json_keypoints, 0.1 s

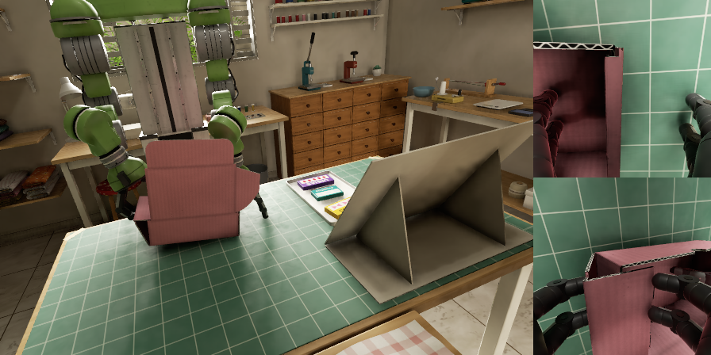R 458 -54 80, 0 35 -94, -2 94 35, 54, tips 17 -34 132, 18 36 133, -18 34 132, -18 -34 132. L 487 152 21, 2 -4 -100, -1 100 -4, 126, tips 19 74 146, 18 -76 146, -18 -75 146, -18 74 146. Base. Camera 1206 88 453, -89 19 -41, 25 96 -9
{"right": {"points": [458.7, -95.0, 192.2, 458.9, -88.3, 66.7, 457.8, -18.7, 92.4], "thumb": [17.4, -34.0, 132.1], "index": [18.4, 36.2, 133.0], "middle": [-18.4, 33.8, 132.1], "ring": [-18.4, -34.1, 131.7]}, "left": {"points": [485.6, 157.3, 140.6, 486.7, 225.3, 17.7, 488.2, 79.3, 23.8], "thumb": [18.9, 74.2, 145.9], "index": [18.4, -76.0, 146.0], "middle": [-18.4, -75.0, 146.4], "ring": [-18.4, 74.0, 146.5]}, "base": [0.0, 0.0, 0.000]}

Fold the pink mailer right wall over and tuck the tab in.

{"right": {"points": [460.1, -95.4, 195.8, 460.2, -82.1, 72.9, 458.8, -26.6, 93.2], "thumb": [18.4, -11.0, 124.1], "index": [18.4, 6.2, 117.0], "middle": [-18.4, 10.8, 122.1], "ring": [-18.4, -9.1, 120.7]}, "left": {"points": [482.3, 145.1, 119.6, 480.7, 222.0, 4.1, 484.3, 83.1, -4.5], "thumb": [18.4, 74.3, 146.5], "index": [18.4, -58.2, 151.9], "middle": [-18.4, -69.6, 148.4], "ring": [-18.4, 74.5, 146.3]}}
